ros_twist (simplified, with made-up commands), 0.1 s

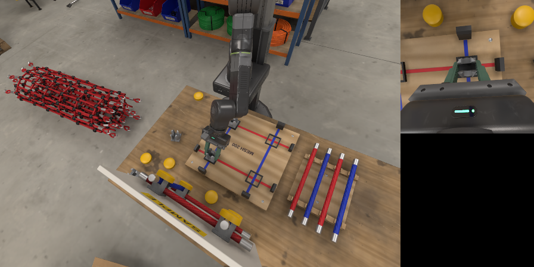R 618 151 44, 47 0 -88, 1 -100 0, 40. Base. Camera 887 381 817, -37 -37 -85, -54 83 -12

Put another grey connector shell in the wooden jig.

twist: {linear: {x: 0.000, y: 0.000, z: 0.000}, angular: {x: 0.00, y: 0.00, z: 0.00}}
gripper: {position: 0.060}
cmd_vel: {linear: {x: 0.000, y: 0.000}, angular: {z: 0.00}}
